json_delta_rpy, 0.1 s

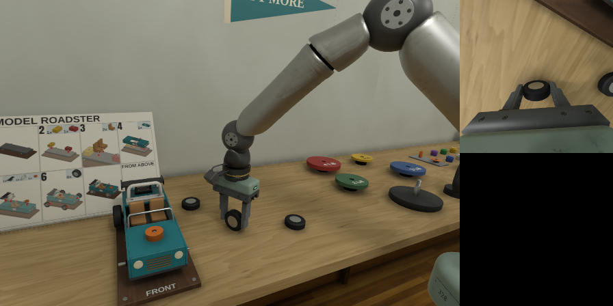R 548 -198 874, 0 0 -100, 87 -50 0, 54. Base. Camera 504 402 1250, 10 -95 -31, -99 -11 3

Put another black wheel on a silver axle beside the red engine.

{"arm": {"position": {"x": 1.4, "y": 1.7, "z": 11.0}, "rotation": {"roll": 0.0, "pitch": -0.1, "yaw": -0.4}, "grip": 0.40}}
